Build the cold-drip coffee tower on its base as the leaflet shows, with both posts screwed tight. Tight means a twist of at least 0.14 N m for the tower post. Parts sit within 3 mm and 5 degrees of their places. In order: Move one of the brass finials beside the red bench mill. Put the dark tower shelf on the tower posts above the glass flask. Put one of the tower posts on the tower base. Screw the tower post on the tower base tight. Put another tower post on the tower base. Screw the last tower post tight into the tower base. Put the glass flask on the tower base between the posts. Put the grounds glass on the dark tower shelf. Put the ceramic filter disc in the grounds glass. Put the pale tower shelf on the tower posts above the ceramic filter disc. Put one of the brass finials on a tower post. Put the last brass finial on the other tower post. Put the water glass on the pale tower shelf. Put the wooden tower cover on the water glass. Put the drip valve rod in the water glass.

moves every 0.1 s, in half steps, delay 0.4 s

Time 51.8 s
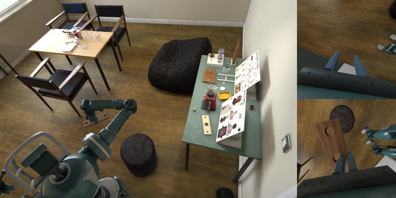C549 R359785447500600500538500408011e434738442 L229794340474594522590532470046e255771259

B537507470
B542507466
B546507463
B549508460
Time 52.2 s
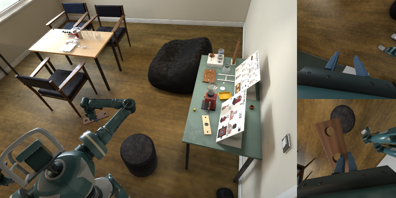C549 R357785453500600500532500405011e431738444 L219794356475594524588532464046e238771276

B552508457
R500498500 B556509455
B558509453
B561509450
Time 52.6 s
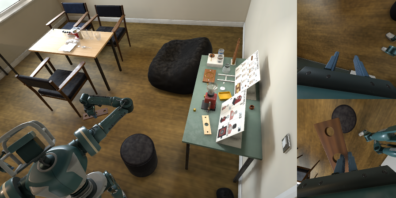C549 R354785462500600500523500403011e428738445 L209794377478594526584532456046e222771294

B564509448
B566510447
B568510446
B570510444
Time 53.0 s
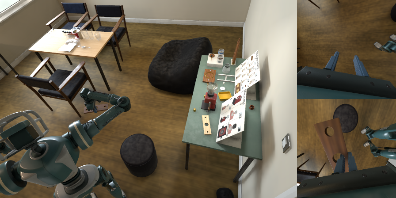C549 R352785475500600500509500400011e423738449 L196794412481594529577532445046e198771327

B571510442
B571510442
B572510441
B572510442
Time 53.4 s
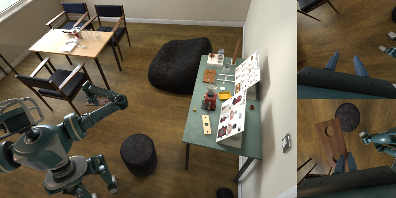C549 R352785492500600500492500400011e418738454 L188794455486594532567532433046e176771371

B572511442
B572511442
B571510442
B570510443
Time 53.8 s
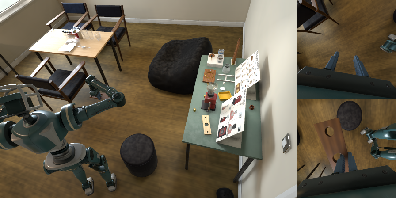C549 R356785509500600501474500403011e413738460 L187794502492594533554532422046e160771422

B568510445
B566510447
B565509448
B562509449
